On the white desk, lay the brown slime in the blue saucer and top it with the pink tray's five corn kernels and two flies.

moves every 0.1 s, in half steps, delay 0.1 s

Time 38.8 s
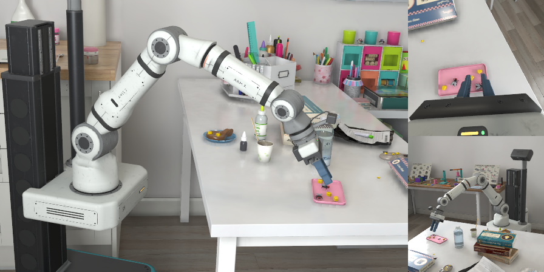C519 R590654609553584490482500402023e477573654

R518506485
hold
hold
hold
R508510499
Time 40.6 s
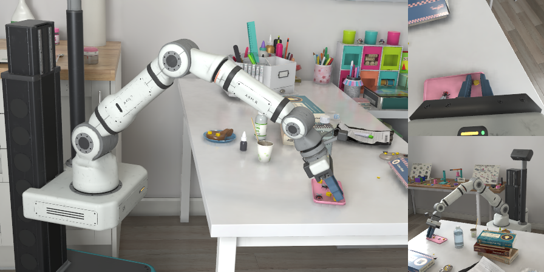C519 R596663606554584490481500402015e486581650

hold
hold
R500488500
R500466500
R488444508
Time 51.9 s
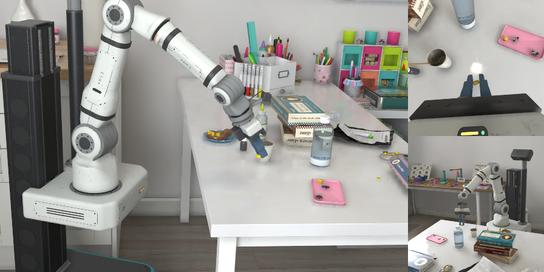C519 R546651651547586519539499408014e444555670

R414500581499478504500
R420500585498478505500
R426500590498480505500
R435500597499480504500
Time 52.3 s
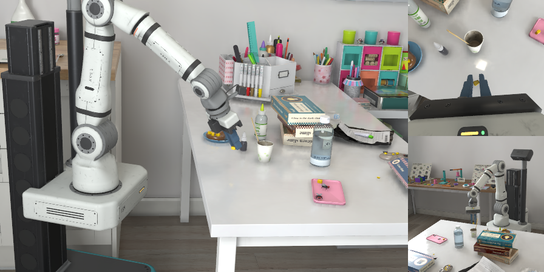C519 R528651668542588524552498415014e429552677

R442500601499480504500
R457500608499480504500
R471500612499480503500
R485500615501482502500
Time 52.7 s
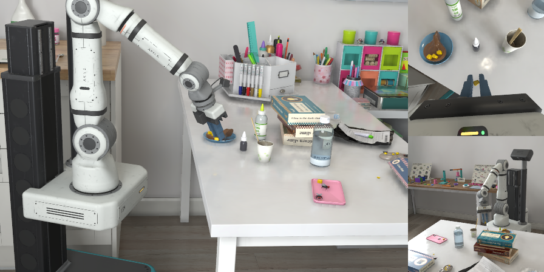C519 R517651689536589528563499423014e416552680

R492500617501484504500
R496502616501484504500
R497506613501486502500
R498510603501490502500
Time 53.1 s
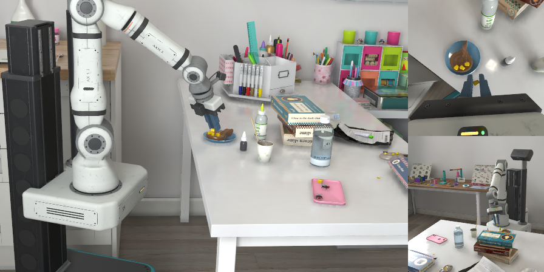C519 R515652713531590531572500430014e417552679

R499510587501492502500
R500510566
R500508549
R501504527
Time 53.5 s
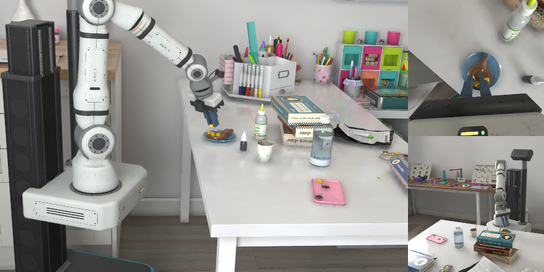C519 R514654729529590532575500434014e423552681

hold
hold
hold
R500510500
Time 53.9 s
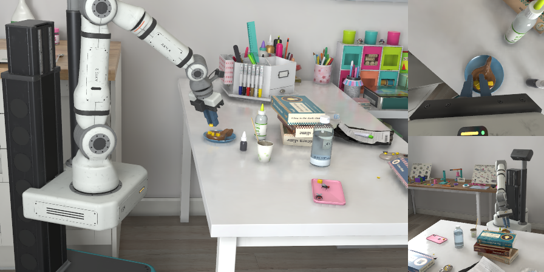C519 R514655731529590533575500434014e425552681

R499520498
R500526500
R500522500
R500514500
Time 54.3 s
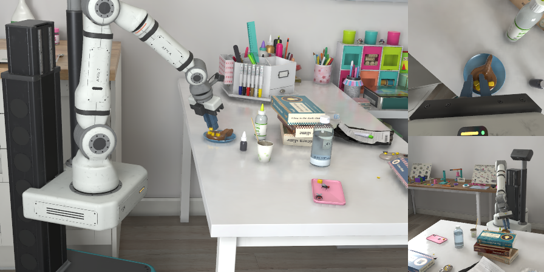C519 R514659731529590533575500434014e426552682

R502508499500500500510
R500504500500500500504
R500498500
R499476498
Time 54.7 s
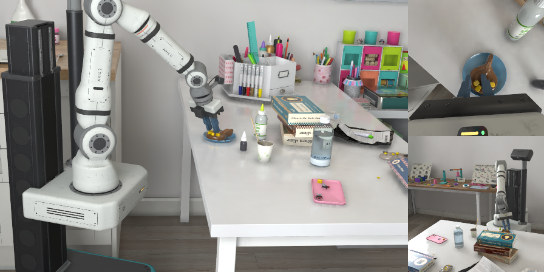C519 R514660731529590533575500434018e428552683

R501458491
R502454459
R505466424500504500500
R508480397501512497500
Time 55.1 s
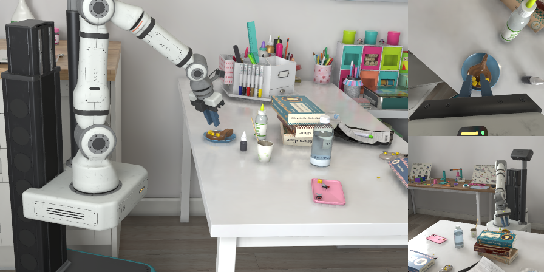C519 R515653725529590533575500434018e423552681

R511494388499520498497
R511500382499528498500
R513502381499532496500
R511500380499536496500
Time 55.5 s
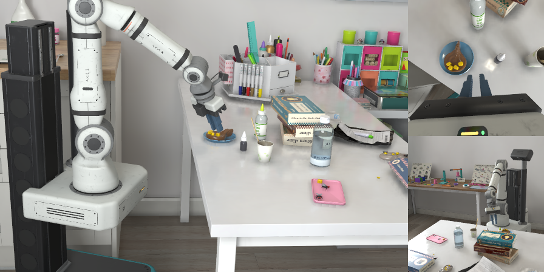C519 R517651703535589529564500423015e417552679

R513502379499538496500
R514500378499542496500
R516502378499544496500
R525500379499544496500
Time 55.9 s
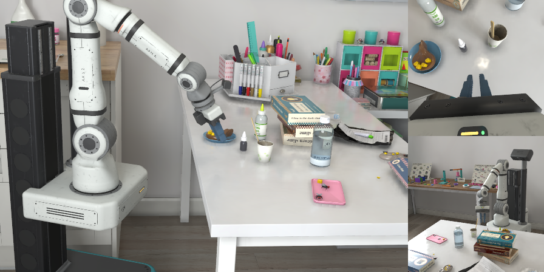C519 R520651678544588518541499409015e415552681

R535500382499546498500
R549500387499546498500
R561502396499546496500
R580502413499546496500
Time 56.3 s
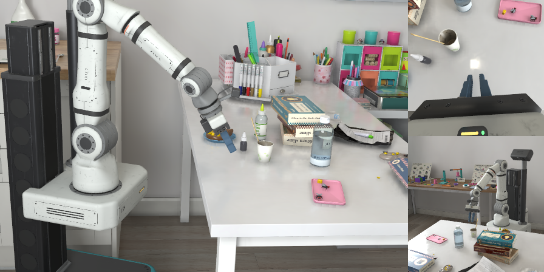C519 R528651655549587504511499401015e422552679

R594500429499546496500
R607500450499544496500
R613500467499542496500
R616500480500540494500
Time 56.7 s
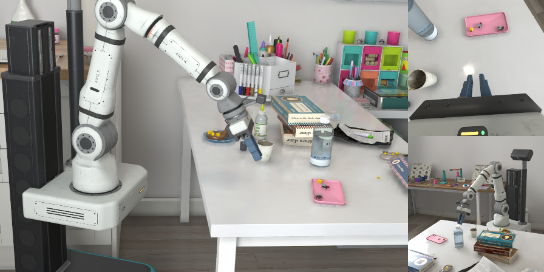C519 R550651641549586486476499403015e444555673

R617502484500538494500
R616506485501534496500
R612512486499530496500
R600516488499524496500
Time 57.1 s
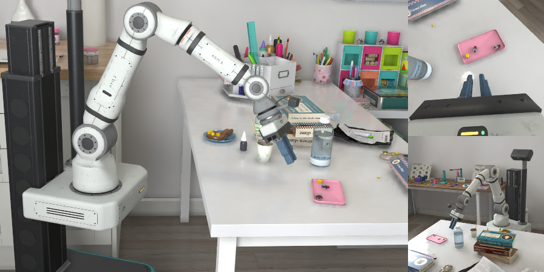C519 R571652638547585476455500411015e459560671

R584516492499516498500
R566516494499510498500
R545512497
R523508500
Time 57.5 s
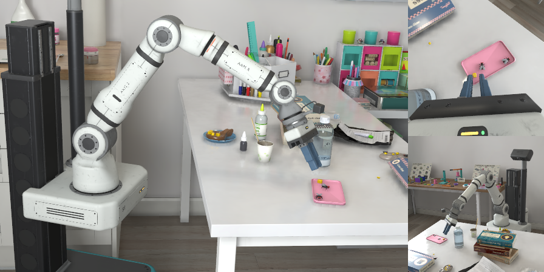C519 R587655636545584470446500416015e475568670

R508502499
hold
hold
R506510494
R511518490
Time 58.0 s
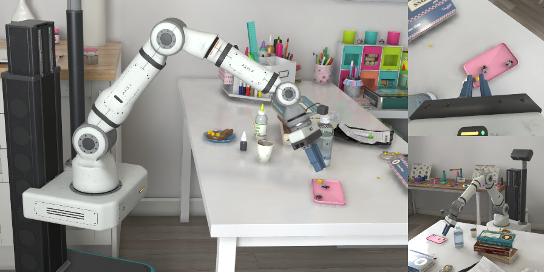C519 R589656636545584470446500416015e478570669

R513524489
R508522493
R503522497
R502520499
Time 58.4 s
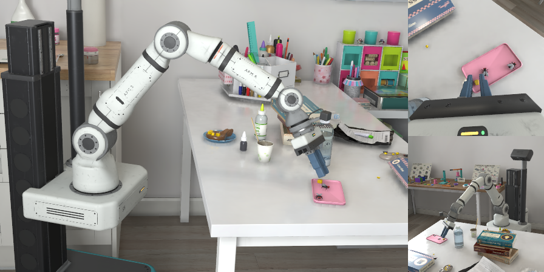C519 R591660634545584470446500416015e481572668

R500512500502500499500
R500508500502500499494
hold
hold
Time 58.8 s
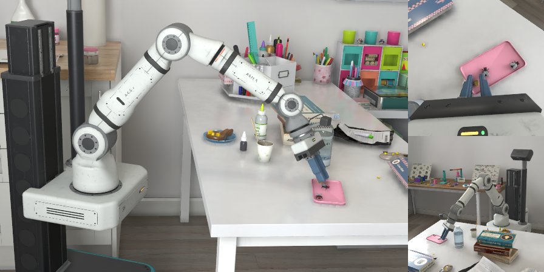C519 R591663634546584471446500416015e482573668

R498500501
R498496501
R500476500
R496454501500500500497
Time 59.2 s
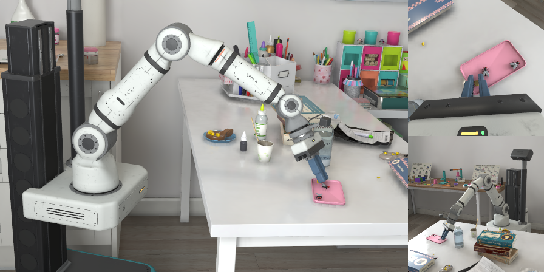C519 R591663634546584471446500416011e481573668

R473438507500498500500
R447438517500494500500
R416460525499486503500
R397486532499478503500
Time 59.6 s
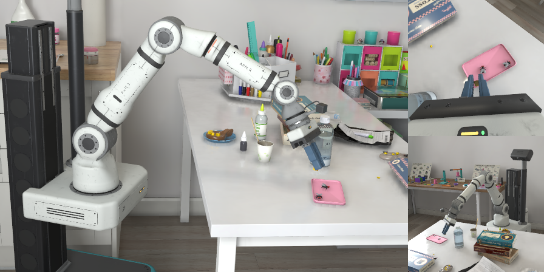C519 R586652636546584472447500415011e474568669

R387500535499472503500
R387500535501468504500
R388500537499462504500
R389502539499460504500
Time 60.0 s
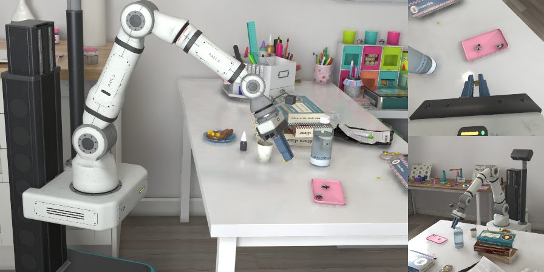C519 R564651643549585480464499407011e454558672

R389500545499456504500
R391500551499454504500
R397500564499452504500
R406502576500452506500
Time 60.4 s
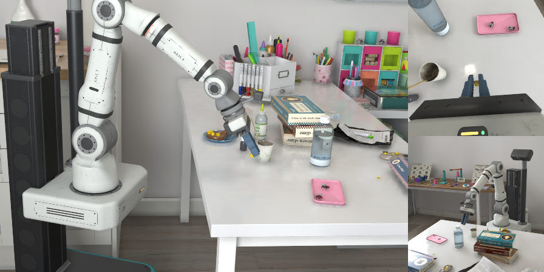C519 R541651651551586495494497400011e433553676

R417502591500452506500
R430500601500450506500
R446500612501450504500
R463500617501452504500
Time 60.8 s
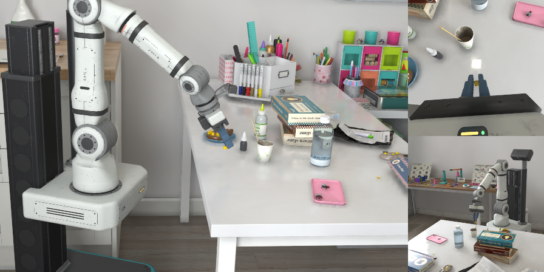C519 R523651669547587511528497404011e417552681

R479500622499454504500
R491500624500454506500
R495500625502456506500
R495500625501460504500
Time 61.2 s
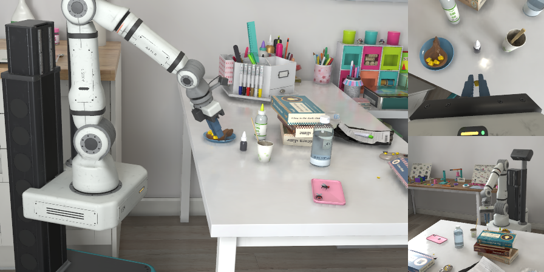C519 R517651693539589524557497418011e414552680

R497502624501464504500
R498508621501468504500
R500510608501474502500
R498512592501480502500
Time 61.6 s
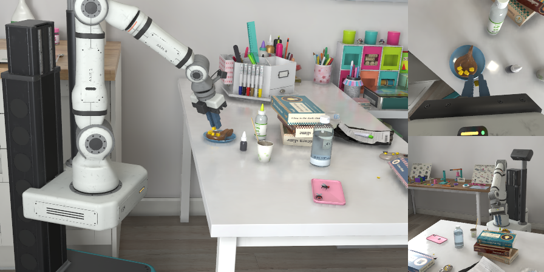C519 R516652718529590533576499435011e421552680

R499510570503488501500
R501510551
R501504527
R502502512
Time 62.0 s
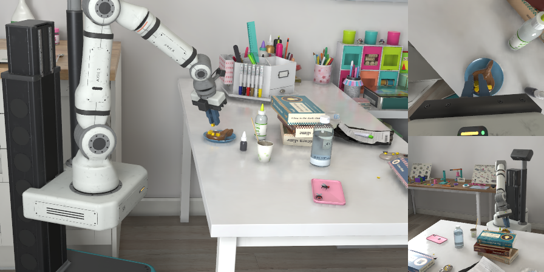C519 R516654734525590536582500443011e428552683

hold
hold
R500510500
R500520500
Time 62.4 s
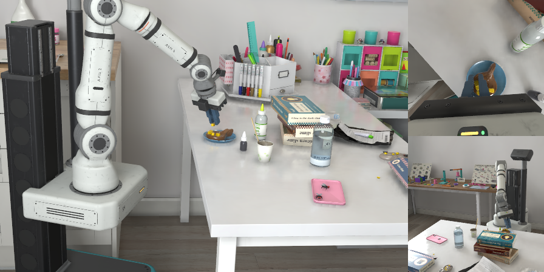C519 R516655734525590536582500443011e428552683

R500524500
R500520500
R498514501
R500510500500500500504
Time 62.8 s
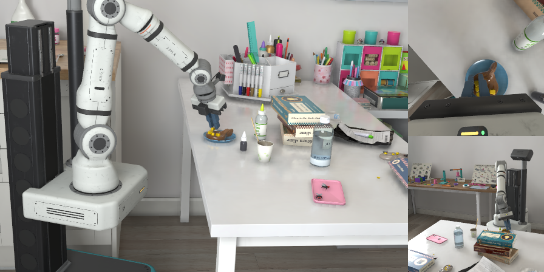C519 R516659734525590536582500443011e430552684

R500504500
R500498500
R499476498
R499456492
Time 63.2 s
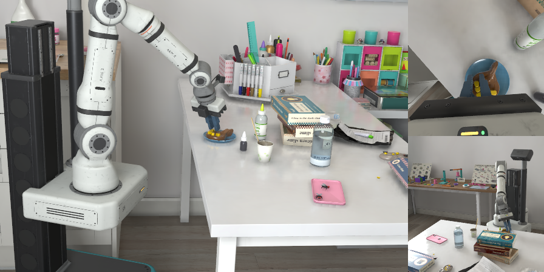C519 R516660734525590536582500443015e431552684

R501452460500502500500
R501464423500506500500
R504480397499514498500
R504494386499522498512
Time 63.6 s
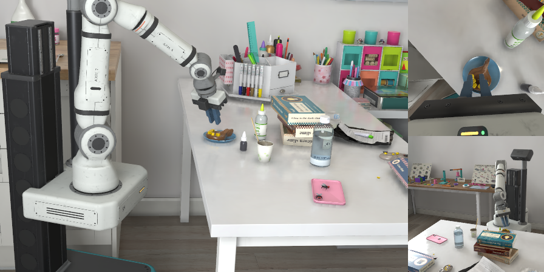C519 R516652727526590536581500441015e424552681

R504502380499530498500
R504502378499534498500
R506500379499540496500
R508500378499542496500
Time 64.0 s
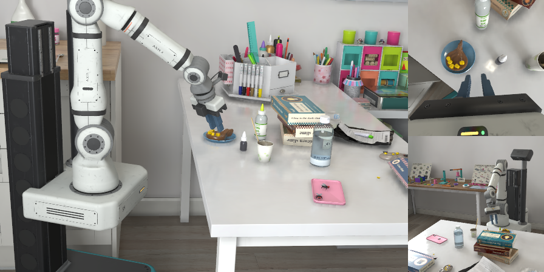C519 R517651703534589531568500427027e416552679

R514500378499546496500
R523502378499548496500
R537502381499550496500
R547502386499550496500
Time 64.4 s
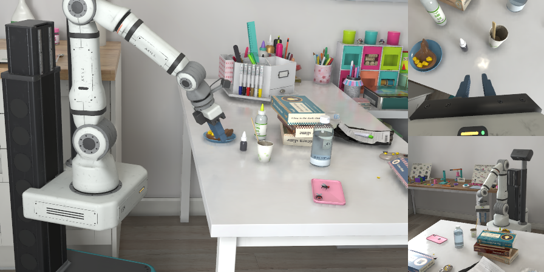C519 R520650678544588519543498410027e415552681

R562500393499552496500
R574500402501552496500
R588500414501550496500
R597500426499550496500
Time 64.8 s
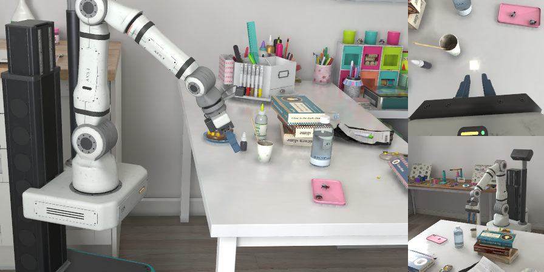C519 R532650656550587503508498400027e426552678

R606500439499550496500
R609500449501548496500
R611500453501544496500
R611502453501540496500
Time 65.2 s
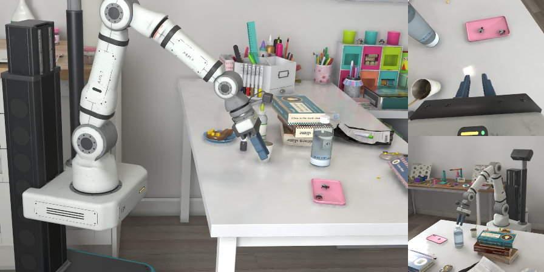C519 R552650643550586486474499403027e444555673

R609506455499536496500
R608514458499534496500
R597518464499528496500
R582520469499520496500
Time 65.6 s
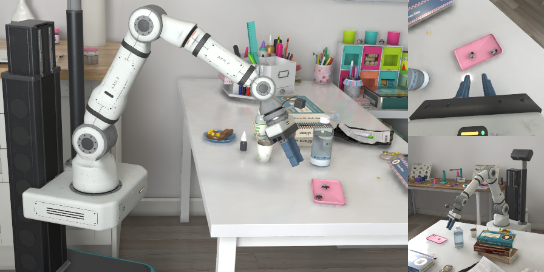C519 R574652634546585473450499413027e465563669

R562518478
R543516485
R523508492
hold
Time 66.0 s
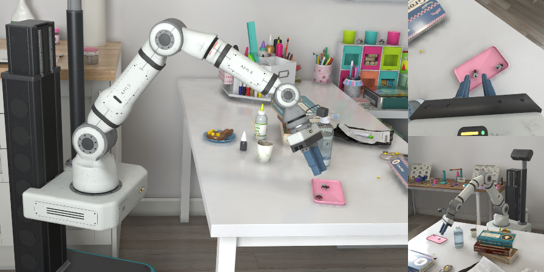C519 R588655629544584469443500418027e478570667

hold
hold
R507510495
R514520491
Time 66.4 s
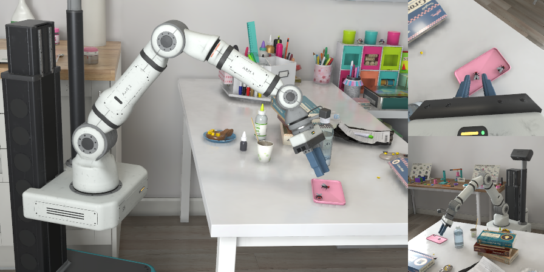C519 R589656628544584469443500418027e479571667

R514526491502498499500
R507526495
R501522497
R502520499
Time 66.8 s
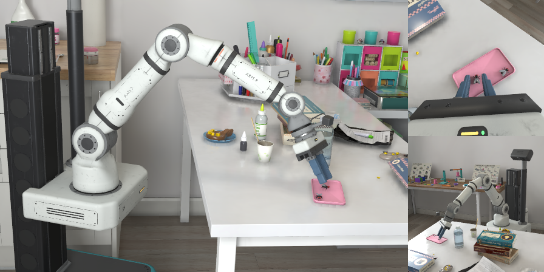C519 R591661627545584470443501418027e482574665

R500514500
R500508500500500500486
R500504500
hold
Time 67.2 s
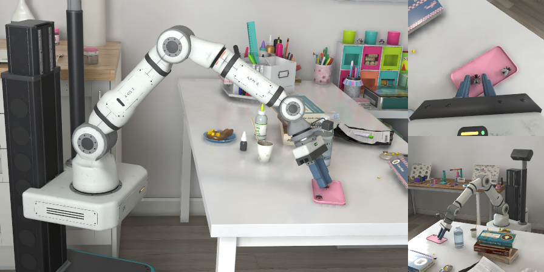C519 R591664627545584470444501417027e483574665

hold
hold
hold
hold
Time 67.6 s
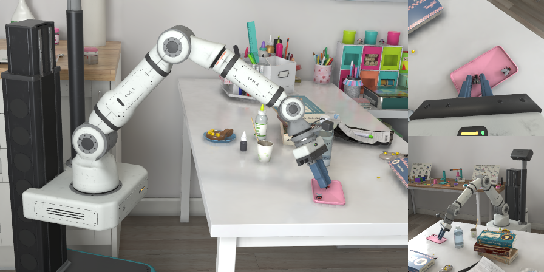C519 R591664627545584470443501418017e483575665

hold
R500496500
R498476501500500500496
R494454502
R478438510
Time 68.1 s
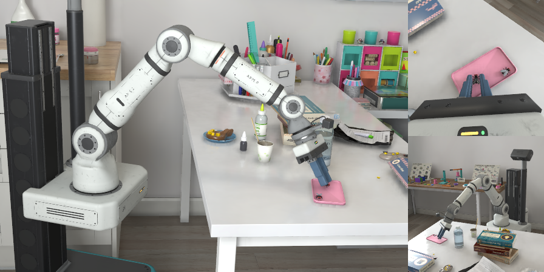C519 R591661627545584470443501418017e482574665

R459436521498496501500
R430456537499486503500
R409482549501478502500
R401500556501470502500
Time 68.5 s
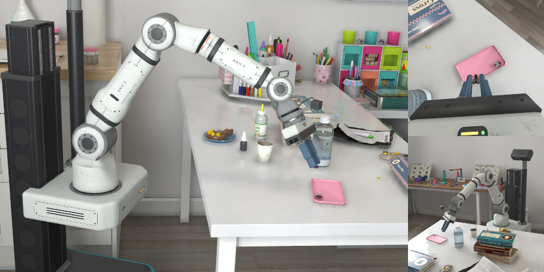C519 R581651632546584472449500414017e472566668

R399502557499466504500
R399502557499462504500
R397502557499458504500
R398500559499456504500
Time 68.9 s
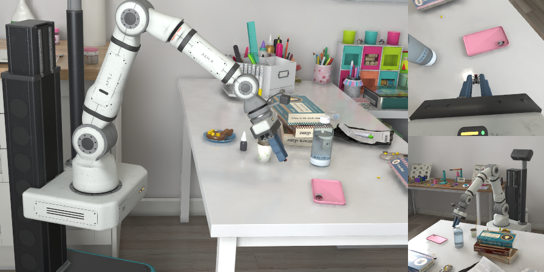C519 R560651644551585483471498404017e453557672

R400500559500454506500
R400500560500452506500
R401502567502450506500
R406502576501448504500
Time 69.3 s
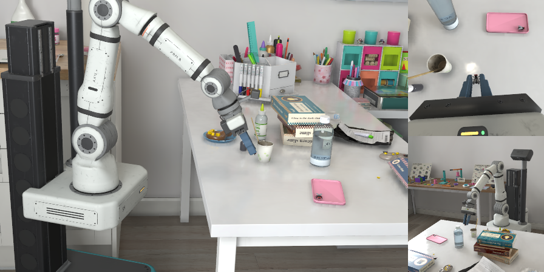C519 R539651656551586499504497400017e434553676

R412500582499448504500
R424500592499450504500
R438500600500450506500
R458500610500452506500
